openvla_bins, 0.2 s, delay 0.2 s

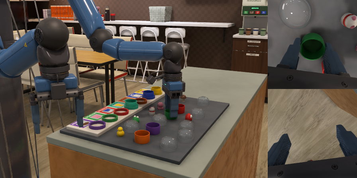R -187 88 753, 0 96 27, 93 -11 36, 94. L 141 85 1131, 1 96 27, -20 -26 95, 46. Base. Camera 1226, -1 -96 -27

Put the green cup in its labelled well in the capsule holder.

128 128 128 128 128 128 255 111 113 120 128 142 132 118 128 128 128
